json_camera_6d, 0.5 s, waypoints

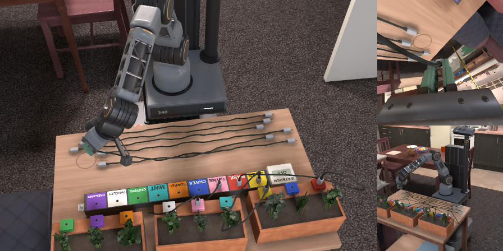R -276 61 1198, -55 50 67, -48 47 -74, 12. Base. Camera 1886, 0 -61 -79
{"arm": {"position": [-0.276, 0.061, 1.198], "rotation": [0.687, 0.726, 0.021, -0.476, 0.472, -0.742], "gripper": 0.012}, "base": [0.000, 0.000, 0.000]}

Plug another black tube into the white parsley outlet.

{"arm": {"position": [-0.231, 0.057, 1.140], "rotation": [0.516, 0.682, -0.518, -0.812, 0.198, -0.549], "gripper": 0.000}, "base": [0.000, 0.000, 0.000]}
